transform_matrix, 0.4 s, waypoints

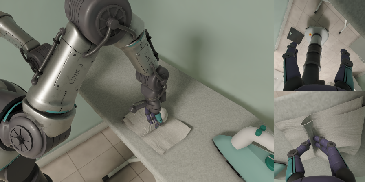R 245 -336 914, 0 0 -100, 60 80 0, 2, tips 0 -19 95, 8 -7 95, -8 -6 95. L 224 -29 927, 0 0 -100, 0 -100 0, 83, tips 0 50 96, 8 -49 97, -8 -49 97. Camera -152 -463 1404, 69 30 -66, 35 -94 -6
right matrix: -0.798 0.603 -0.003 0.245 0.603 0.798 -0.003 -0.336 0.001 -0.004 -1.000 0.914; gripper: 0.002; thumb: 0.000 -0.019 0.095; index: 0.008 -0.007 0.095; middle: -0.008 -0.006 0.095
left matrix: 1.000 -0.001 -0.001 0.224 -0.001 -1.000 0.000 -0.029 -0.001 0.000 -1.000 0.927; gripper: 0.083; thumb: 0.000 0.050 0.096; index: 0.008 -0.049 0.097; middle: -0.008 -0.049 0.097

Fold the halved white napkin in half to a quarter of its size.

right matrix: -0.798 0.603 -0.002 0.243 0.603 0.798 -0.004 -0.340 -0.001 -0.004 -1.000 0.909; gripper: 0.000; thumb: 0.000 -0.012 0.093; index: 0.008 -0.010 0.092; middle: -0.008 -0.010 0.093
